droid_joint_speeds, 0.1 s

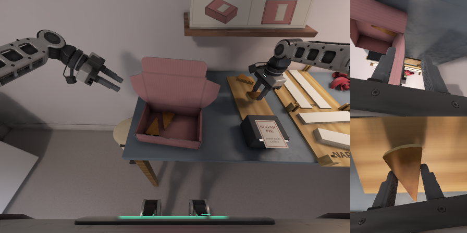R joints 89 41 -113 51 105 -71 87, 561 -383 67, 0 0 -100, 98 19 0, 37. L joints 74 52 -77 71 124 -74 -78, 524 224 159, 1 -70 -71, 100 2 0, 42. Torso joints 406. Base. Head 0 53. Camera 114 0 490, 60 0 -80, 0 -100 0

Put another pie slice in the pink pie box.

[0.39, 0.71, -0.05, 1.53, -0.37, -0.05, 0.22, 0.67, 0.00, 0.00, 0.00, 0.00, 0.00, 0.00, 0.01, 0.62, 0.000, 0.000, 0.000, 0.00, 0.00, 0.00]
